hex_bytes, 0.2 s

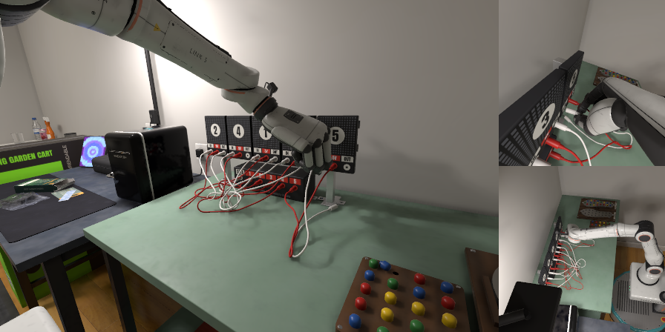R 158 197 605, 23 94 26, 81 -4 -59, 0, tips 28 67 174, 30 75 176, 8 62 105, -14 57 94, -30 55 84. Base. Camera 1097, -2 28 96, 100 6 0

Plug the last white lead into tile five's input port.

7FF7FE81F800800800FFF800800800800800800800800800800800800800800800800800800
